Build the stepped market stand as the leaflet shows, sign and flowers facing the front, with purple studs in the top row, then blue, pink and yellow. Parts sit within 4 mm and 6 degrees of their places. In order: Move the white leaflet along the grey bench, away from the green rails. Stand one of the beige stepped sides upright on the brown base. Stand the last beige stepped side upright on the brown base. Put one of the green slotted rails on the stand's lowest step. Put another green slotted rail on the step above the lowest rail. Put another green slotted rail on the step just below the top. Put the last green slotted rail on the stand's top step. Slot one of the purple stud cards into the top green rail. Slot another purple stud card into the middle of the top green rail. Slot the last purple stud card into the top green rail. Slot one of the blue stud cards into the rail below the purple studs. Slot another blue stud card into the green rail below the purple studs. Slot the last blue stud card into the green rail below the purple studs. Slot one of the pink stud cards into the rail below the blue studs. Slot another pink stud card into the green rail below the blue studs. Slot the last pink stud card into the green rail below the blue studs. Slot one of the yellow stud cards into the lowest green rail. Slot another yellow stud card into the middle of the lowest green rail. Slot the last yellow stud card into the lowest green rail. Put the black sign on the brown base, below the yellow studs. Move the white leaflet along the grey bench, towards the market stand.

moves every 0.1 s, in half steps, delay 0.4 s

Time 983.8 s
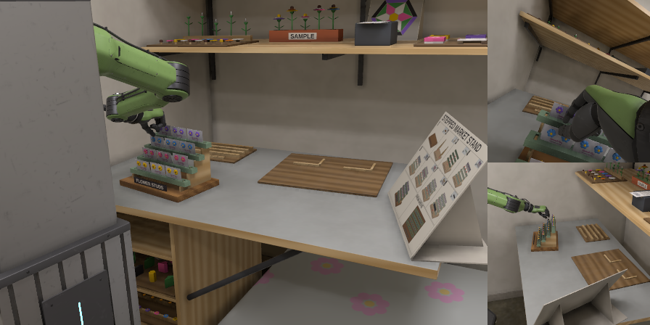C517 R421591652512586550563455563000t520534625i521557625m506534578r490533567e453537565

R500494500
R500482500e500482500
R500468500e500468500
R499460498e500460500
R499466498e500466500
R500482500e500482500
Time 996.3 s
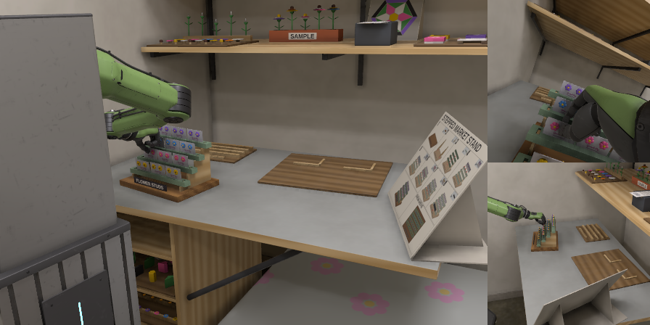C517 R417604646510587548564457564000t520534625i521557625m506534578r490533567e453552564

R495474493503502497500
R495470493503502497500
R493470494503502497500
R484494482498500501500
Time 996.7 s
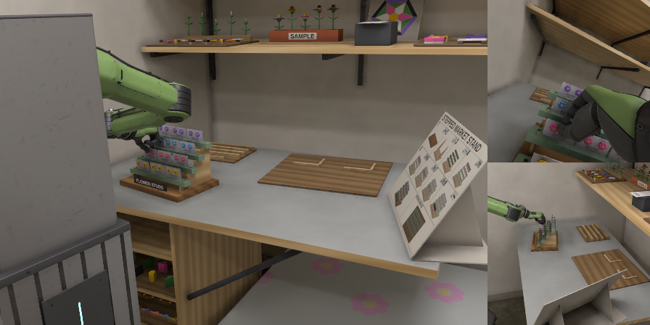C517 R416603646511587549564456564000t520534625i521557625m506534578r490533567e453551564

R476520473493498505500
R476522473494496507500
R480512478
R489506487498500501500
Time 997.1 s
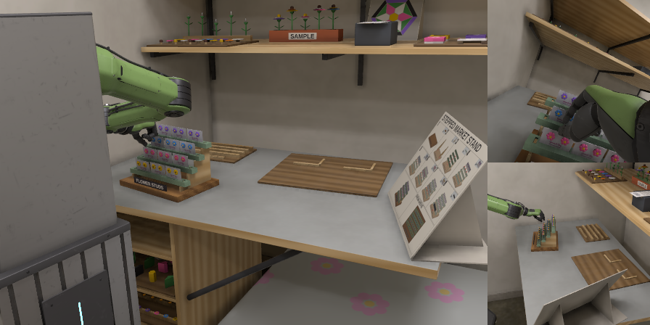C517 R415596645513585551564453562000t520534625i521557625m506534578r490533567e453547566

R496502495498500501500
hold
hold
R500500500
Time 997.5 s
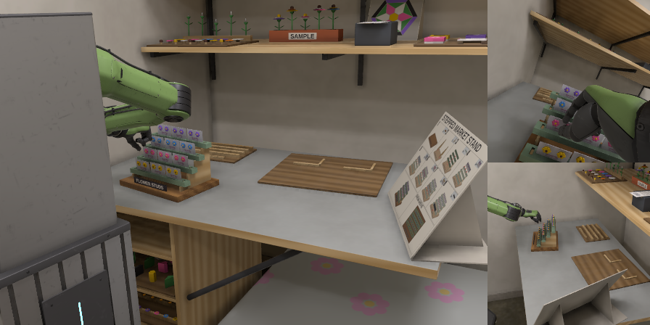C517 R411600639510587548564458564000t520534625i521557625m506534578r490533567e453551564

R500510500
R500524500e499520498
R500532500e500534500
R498530501e498534501
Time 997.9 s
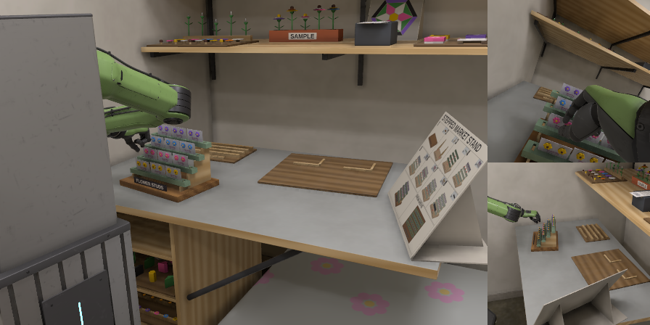C517 R410600638510587548564458564000t520534625i521557625m506534578r490533567e453552564

R498516501e498518501
hold
hold
hold
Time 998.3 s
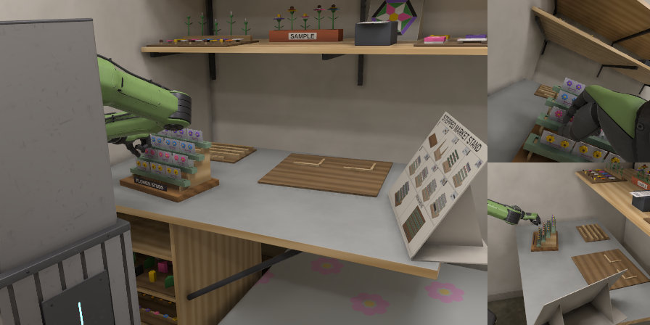C517 R410606638509588547564459565000t520534625i521557625m506534578r490533567e453556563

hold
hold
R500498500
hold
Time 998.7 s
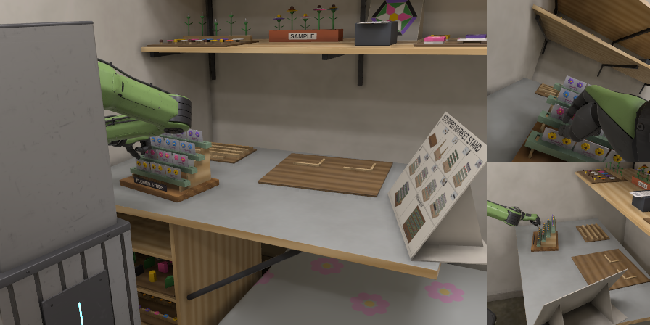C517 R410607638509588547564458565000t520534625i521557625m506534578r490533567e452558564

hold
hold
R500504500
R500516500e500516500
R499528498e500530500
R498530501e501532502
R498518501e500520500
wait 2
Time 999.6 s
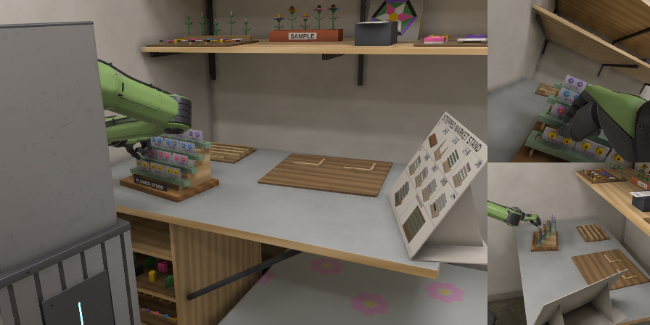C517 R410608639509588547564459565000t520534625i521557625m506534578r490533567e453560564

hold
hold
R505494502501500497500
R509488505503502497500
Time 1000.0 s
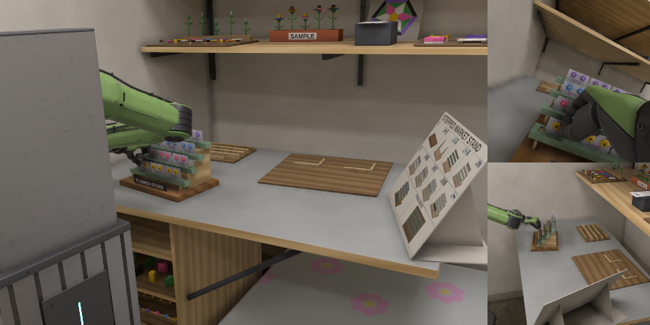C517 R410613639509588547564458565000t520534625i521557625m506534578r490533567e452564564

R509492507504502499500
R507498508
R505498507
R504498505501500497500
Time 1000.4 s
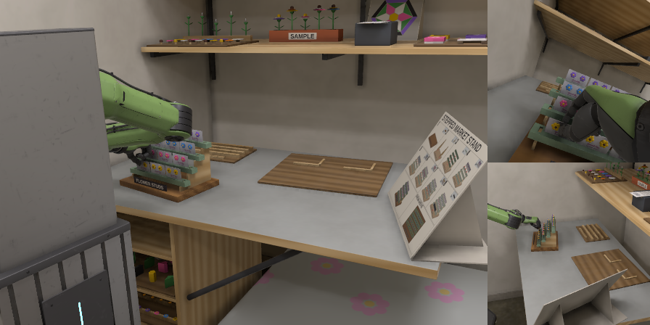C517 R410612639510587548564458564000t520534625i521557625m506534578r490533567e453563564

hold
R500500500500500500500
R497506497
R495510493499500503500
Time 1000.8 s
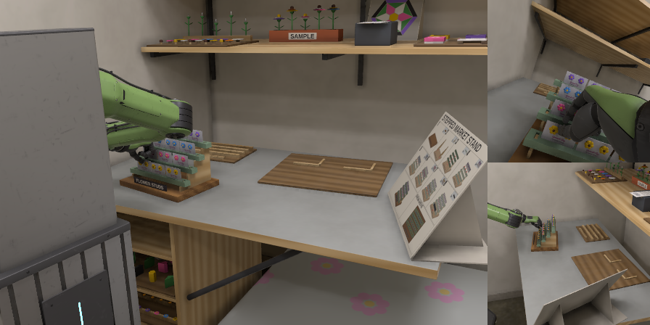C517 R412611640511586549564456563000t520534625i521557625m506534578r490533567e453562564

R495508493
R495504493498500501500
R496502495
R497500497
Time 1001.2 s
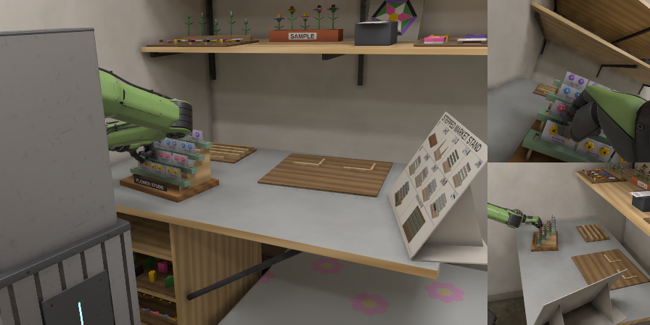C517 R412611641511587549564456563000t520534625i521557625m506534578r490533567e453562564

hold
R497498499
R497494499502500499500
R497486499
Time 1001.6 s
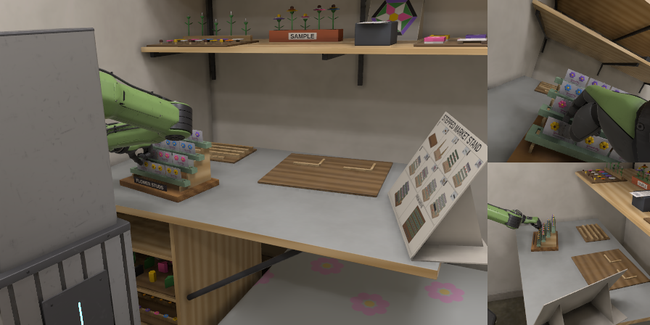C517 R411613639510587548564458564000t520534625i521557625m506534578r490533567e453563564

R496480495503502497500
R495476493503502497500
R496484495
R499494498
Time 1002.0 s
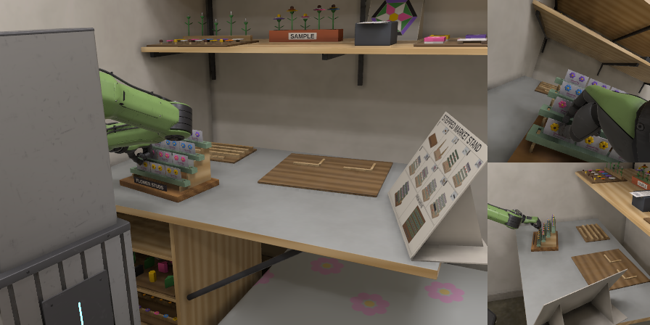C517 R411612639510587548564457564000t520534625i521557625m506534578r490533567e453563564

hold
hold
R500496500
R500488500e500488500
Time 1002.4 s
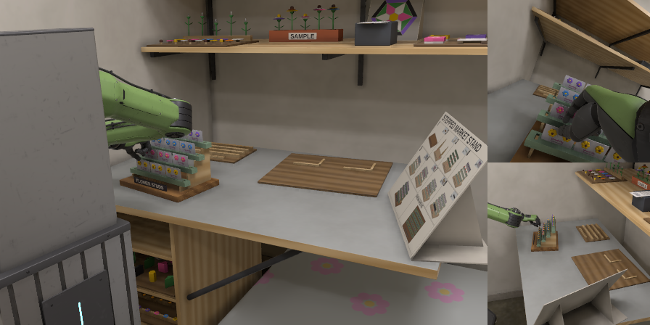C517 R410608638512586550564455562000t520534625i521557625m506534578r490533567e453562565

R500476500e500474500
R502464499e500462500
R501454497e501454502
R499444498e499450503
R500442500e500450504
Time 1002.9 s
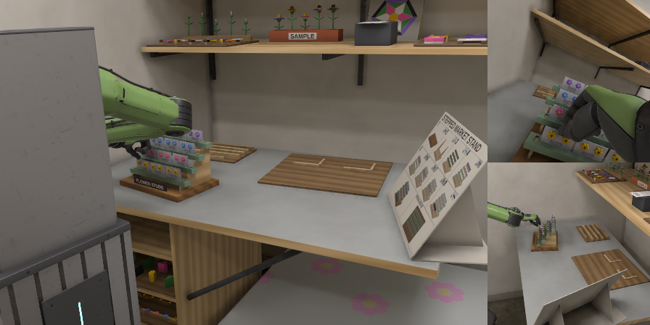C517 R410606638512586549564455562000t520534625i521557625m506534578r490533567e452561565

R500448500e501452502
R502454499e500454500
R502454499e500454500
R502452499e501454502
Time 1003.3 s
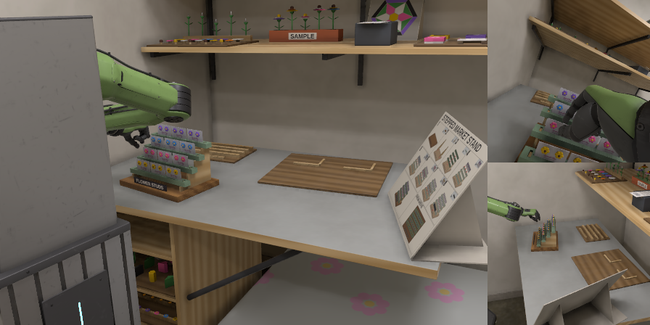C517 R410595638513586550564454562000t520534625i521557625m506534578r490533567e452551565

R502454499e500454500
R502452499e501454502
R502454499e500454500
R502454499e500454500
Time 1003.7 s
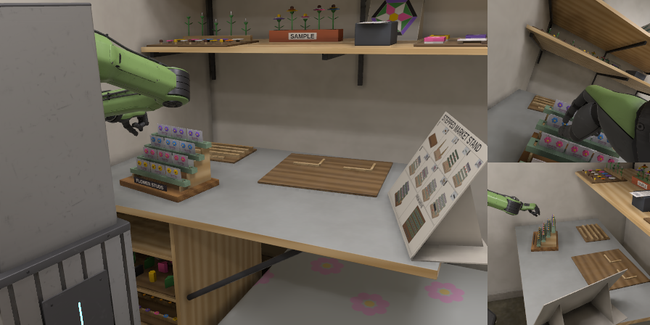C517 R410585638513586550564454562000t520534625i521557625m506534578r490533567e452541565

R502456499e500456500
R502462499e501458497
R501474497e501466497
R501488497
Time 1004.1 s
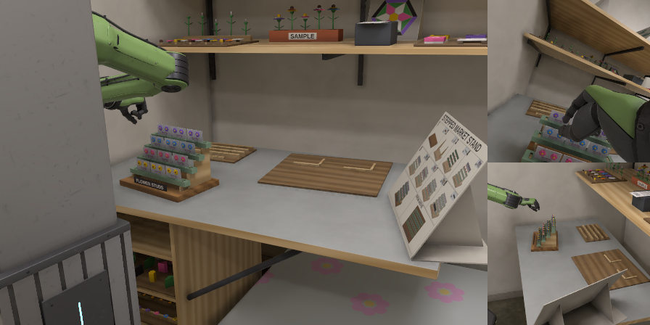C517 R410575638513586550564454562000t520534625i521557625m506534578r490533567e452531565

hold
hold
hold
R498498501
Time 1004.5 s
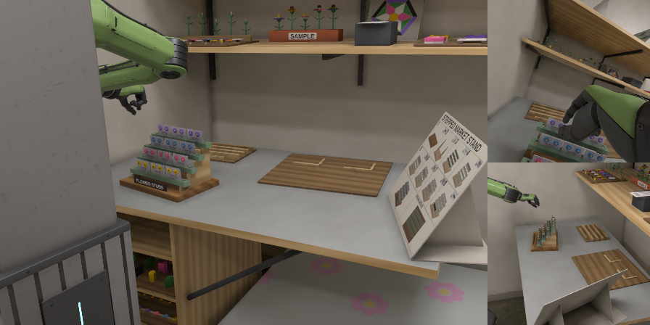C517 R410568638512586549564455562000t520534625i521557625m506534578r490533567e453522565

hold
R499484496500500494500
R498464490499502487500
R498450484499504481500
R498444479498504479500
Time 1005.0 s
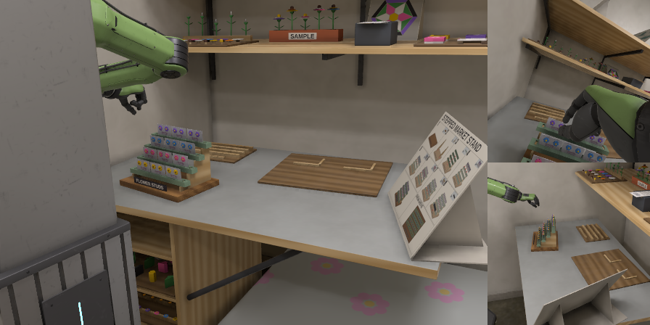C517 R410568638512586550564455562000t520534625i521557625m506534578r490533567e453522565

R500452483500504483500
R502468488499502487500
R502484493
hold
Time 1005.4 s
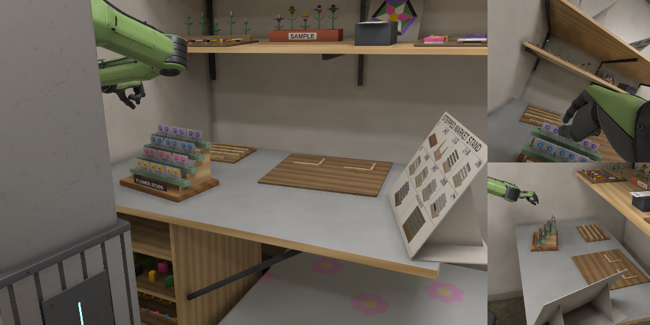C517 R410561636520585549561450562000t520534625i521557625m506534578r490533567e452520566

hold
hold
Rt500498500i500504501m500501501
Rt498486502i501518503m500506513r500500509
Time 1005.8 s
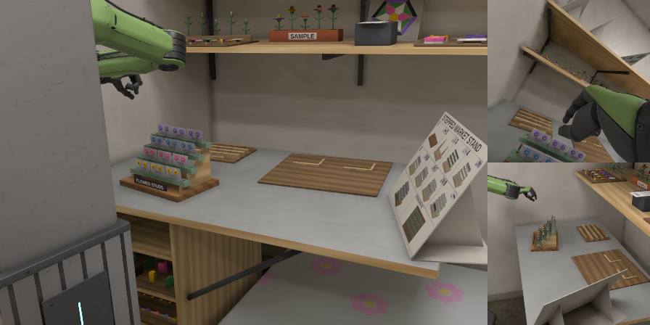C517 R411554633529583548557445561000t520534625i521557625m506534578r490533567e451517568

Rt496470501i501535502m499527538r499509533
Rt496460498i500538499m499555544r498536552
Rt497466496i500532496m499564532r497570544
Rm499541511r498564523
Rt499491498i500508498m500523500
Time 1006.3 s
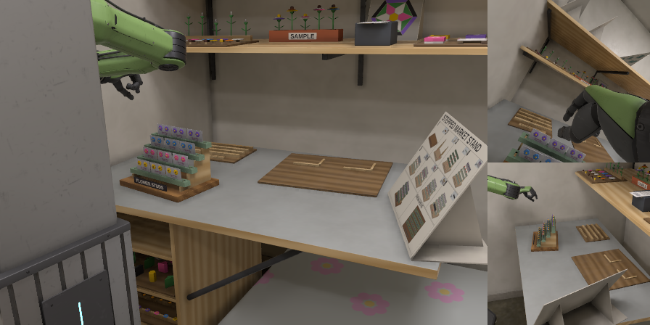C517 R411554633529583548557445561009t519527626i521567628m506536586r490532572e451517568

Rm500509499r500515498
hold
Rm500503500
hold
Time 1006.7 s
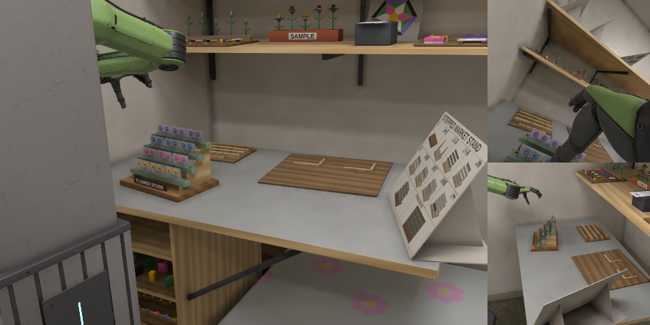C517 R411554633529583548557445561096t515489623i522605625m504598626r487599623e451517568

B498500494
B493500480
B487500463
R507498497500502500500 B481501448
B478501438
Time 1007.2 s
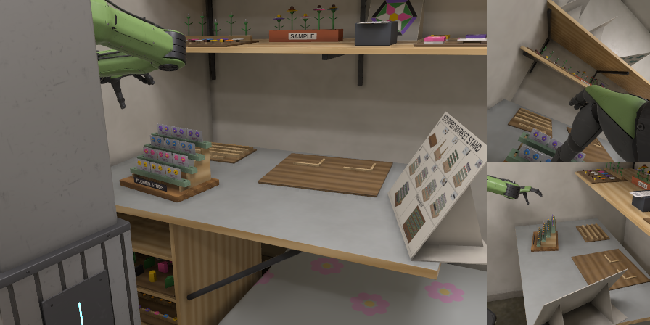C517 R411554633529583548557445561096t515488623i521606624m504606625r487607622e451517568

R504500495 B477501435
B477501437
B479501443
B484501455
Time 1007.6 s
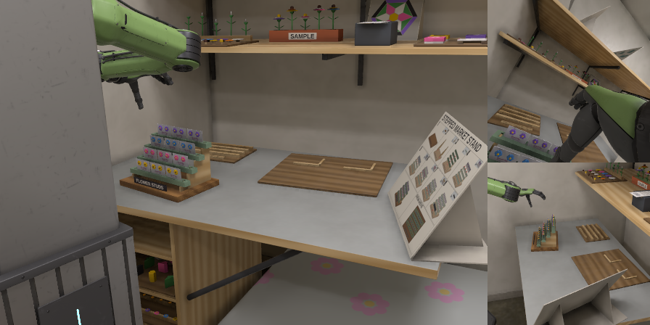C517 R432554627534583544563445555096t515488623i521606624m504606625r487607622e466517558

B490500471
R495500504 B495500489
R492500507 B495500506
B489500522
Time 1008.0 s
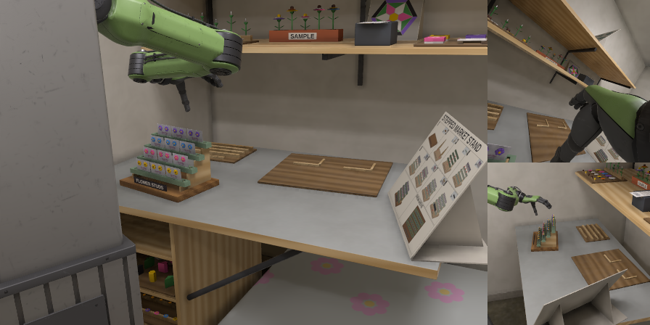C517 R470554609541583537572445542096t515488623i521606624m504606625r487607622e490518536

R499498498 B481500535
R502496493500500500500 B473499547
R501496494 B467499557
R499498498500498500500 B462498564
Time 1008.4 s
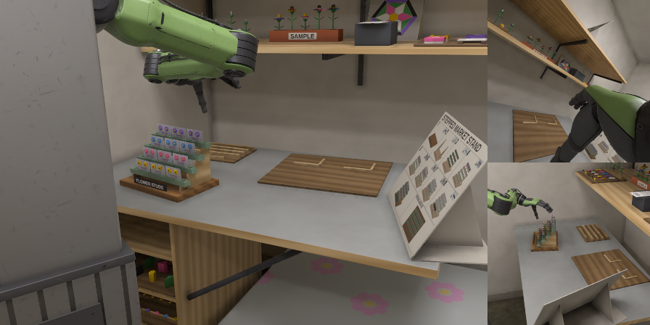C517 R479554603543583535574445539096t515488623i521606624m504606625r487607622e496518528

R498500501 B459498570
B458497574
B458497574
B459497570
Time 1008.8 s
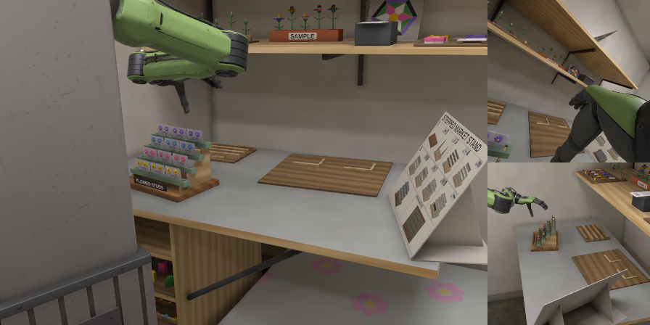C517 R464554603538583540568445549096t515488623i521606624m504606625r487607622e491518531

B462498563
B467498556
B473499547
B480499535
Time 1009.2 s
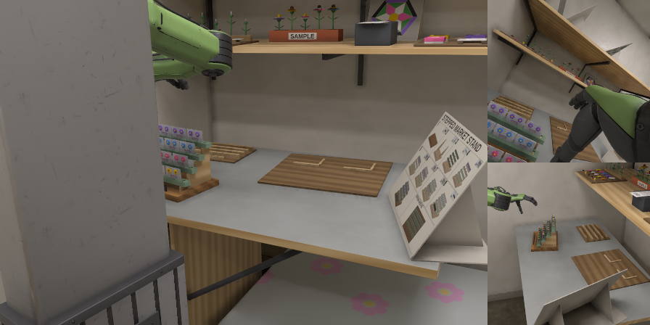C517 R439554599528583548555445563096t515488623i521606624m504606625r487607622e481518535

B487499521
B494500507
R500502500500502500500 B495500492
B488500477
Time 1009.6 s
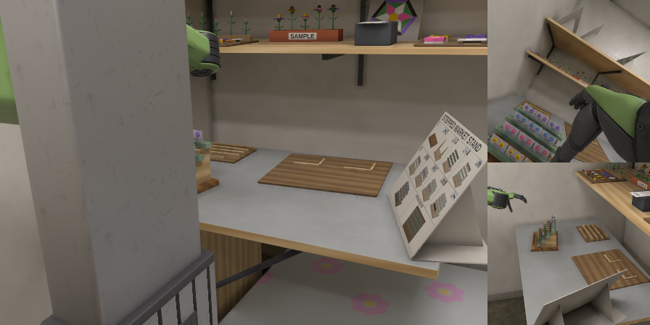C517 R422554591519583552543445572096t515488623i521606624m504606625r487607622e474518535

R504500499 B479500463
B472501450
B467502439
R505498497 B462502432
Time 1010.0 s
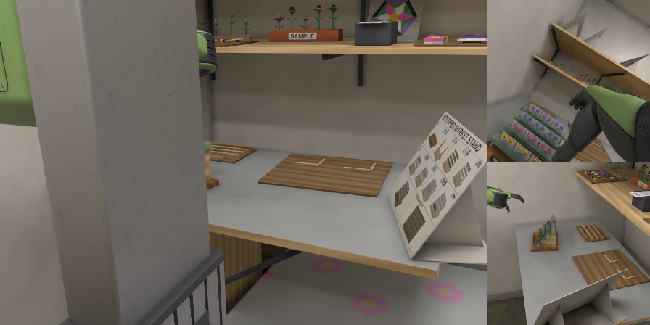C517 R420554589518583552542445573096t515488623i521606624m504606625r487607622e474518535

B459502430
R499498498 B459503428
B460503428
B462502434
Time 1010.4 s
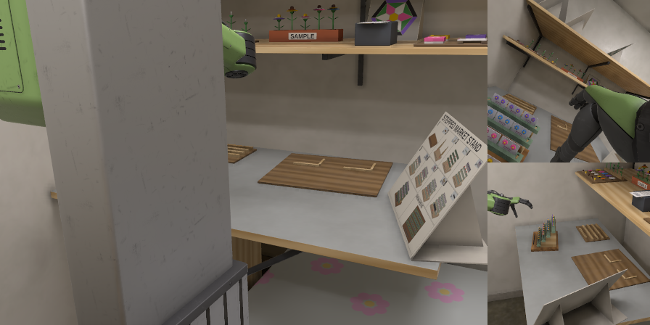C517 R456554585525583549552445566096t515488623i521606624m504606625r487607622e501518523

B466502443
B472501451
B480501465
B488500480
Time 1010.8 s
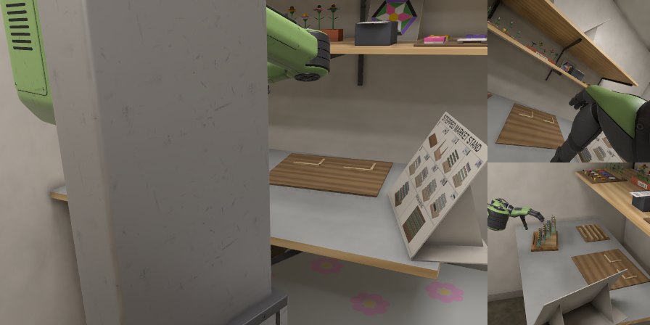C517 R507554568535583543565445553096t515488623i521606624m504606625r487607622e538518498

R494500505 B496500491
B502500490
B505500478
B508500463
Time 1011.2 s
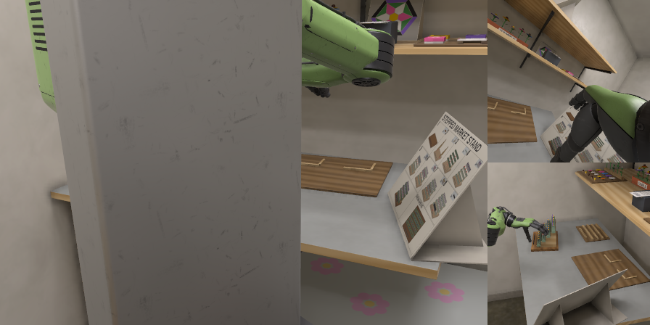C517 R540554550541583537572445543096t515488623i521606624m504606625r487607622e560518477

R505500496 B510500449
B511500439
B513499432
R500500500 B514499429
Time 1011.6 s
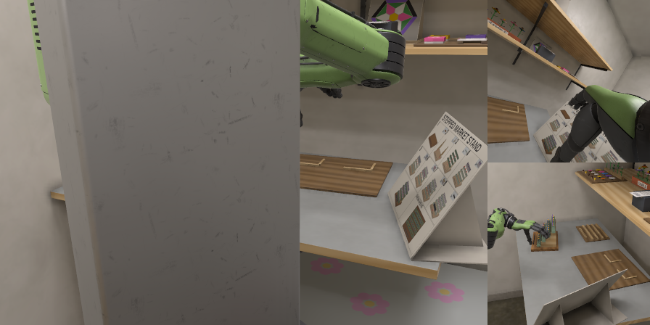C517 R546554548543583535574445540096t515488623i521606624m504606625r487607622e564518473

B514499428
B513499431
B512500436
B511500445
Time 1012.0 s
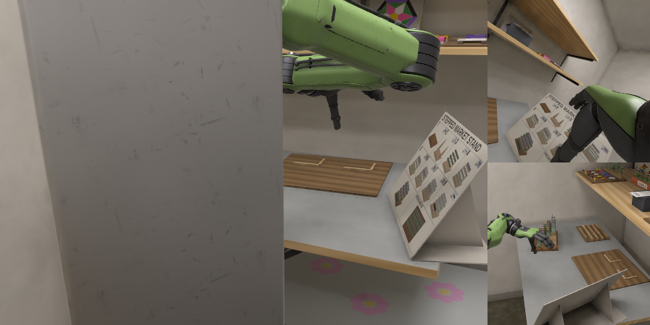C517 R571554536548583527580445526096t515488623i521606624m504606625r487607622e575518459

B509500455
R497498501 B506500468
B503500483
R497498501
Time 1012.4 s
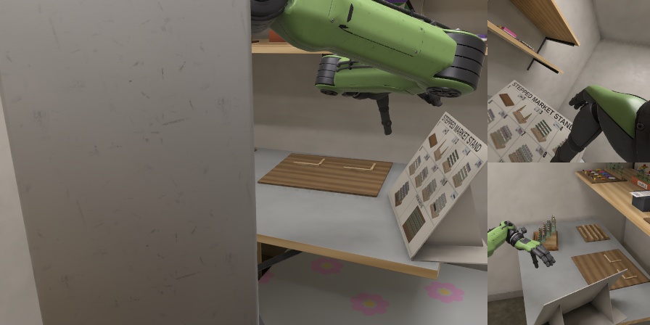C517 R597554517553583516583445509096t515488623i521606624m504606625r487607622e584518441

hold
hold
hold
hold
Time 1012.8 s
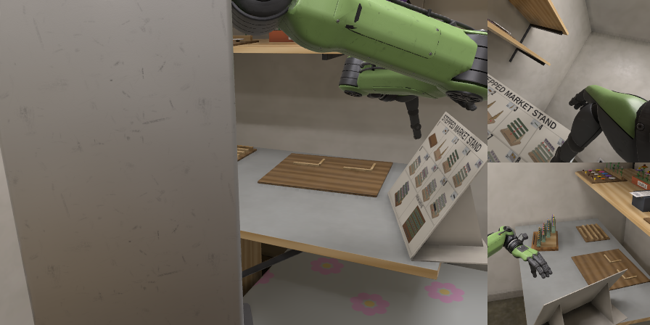C517 R608554506554583511584445500096t515488623i521606624m504606625r487607622e587518432

hold
R508482507501502498500t500508501i500492501m500492500r500491500
R521466517501506496500t500512501i500488501m500488500r500488500
R543460528503510499500t500513501i500486501m500488500
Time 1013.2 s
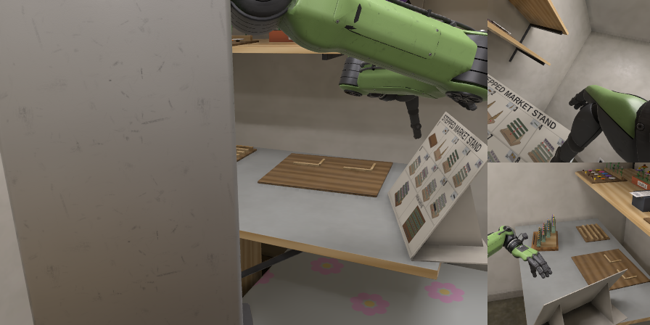C517 R607554506554583511584445500096t515488623i521606624m504606625r487607622e587518432

R563460537506516502500t500513500i500488500m500488500r500490499
R581462545508520512500t500513500i500488500m500488500r500489500
R591468547510520519500t500513500i500489500m500488500r500489500
R590476544509518525500t500513500i500488500m500488500r500488500
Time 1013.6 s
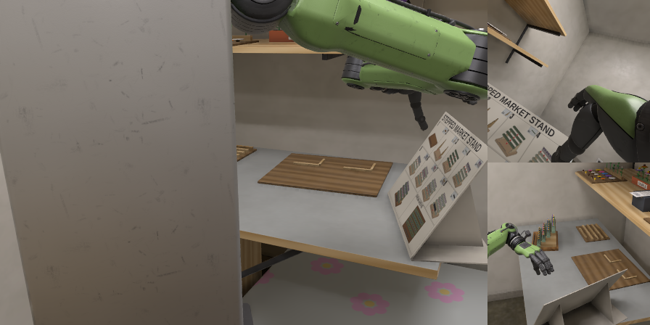C517 R611549509556583510583444497085t515497624i521596625m504597625r488597622e587517434

R582482543508514529500t500501500i500499500m500496500r500492500
R566490545508508533500t500507499i500496499m500498499r500492500
R548498547509504538500t500501500i500496500m500497500r500497500
R527500556510496540500t500503500i500495500m500495500r500496500
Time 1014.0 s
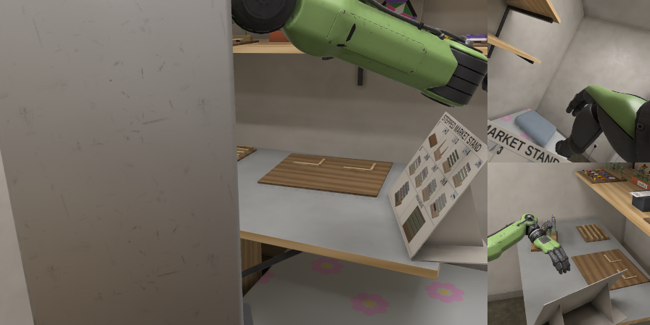C517 R629542518547588507587455482055t515512624i521581626m504583625r488585622e584521443

R508500561511490539500t500502500
R489498562510484534500t500506500i500497500m500499500
R479494558510482530500t501517497i499491498m500497499
R477490547508484523500t500502500i500498500m500499500
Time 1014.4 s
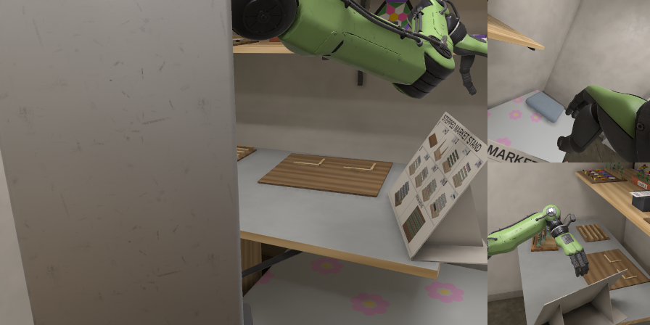C517 R641541528521597510595482475044t515518624i521575625m504578625r488577622e578520461

R479490532505488515500t500496500i500503500
R487494516
R498498506502498501500t500495501
hold
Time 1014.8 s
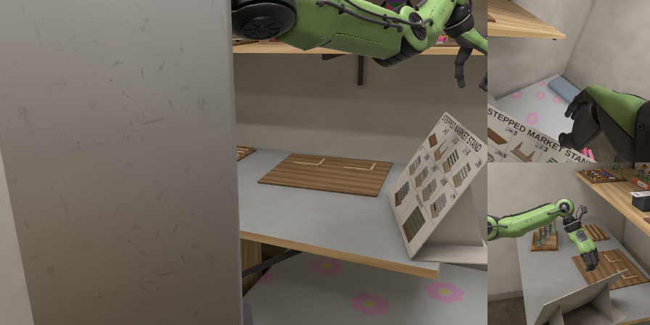C517 R637540541494598518599509486029t516527623i521569625m504574625r488574622e571508477

hold
hold
hold
hold
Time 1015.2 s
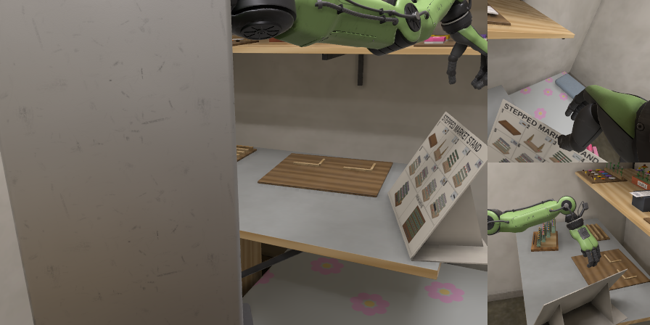C517 R635539545489598519599513490039t515520624i521574625m504574625r488574622e569504481

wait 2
R499504497
R499514497e500516500
R500530500e500532500
R500544500e500542500
R500554500e500546500
R498554499e500546500
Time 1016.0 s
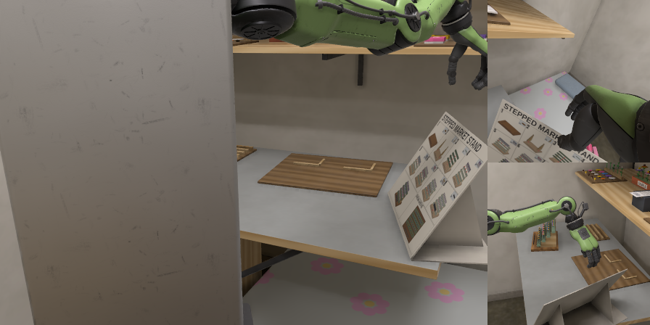C517 R635540544489598519599513490040t515520625i521574625m504574625r488574622e569504481

R498548499e500544500
R498542499e500544500
R498542499e500544500
R498536499e500542500
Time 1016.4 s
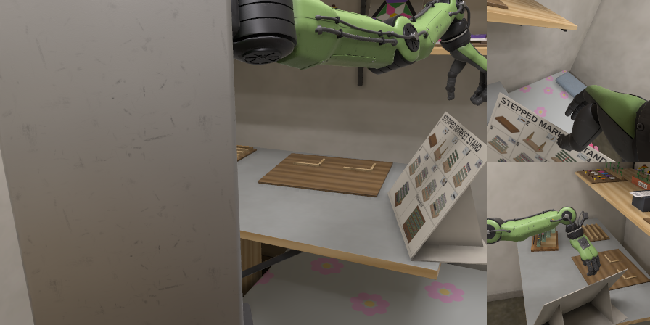C517 R635551544489598519599514490040t515520625i521574625m504574625r488574622e569512481

R498522499e501530498
hold
hold
hold
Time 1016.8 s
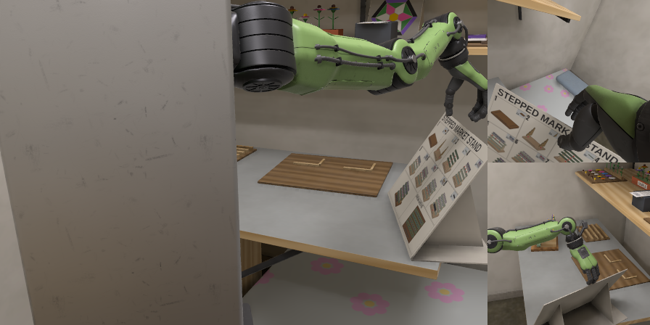C517 R635560544489598519599513490040t515520625i521574625m504574625r488574622e569522481

hold
R500502500
R500494500
R501476498502502501500
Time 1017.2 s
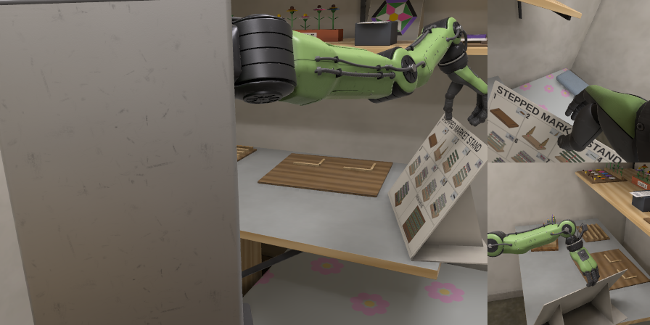C517 R635562544489598519599513490040t515520625i521574625m504574625r488574622e570526481

R501464498506504500500
R503474497506508500500
R506490496506510500500
hold
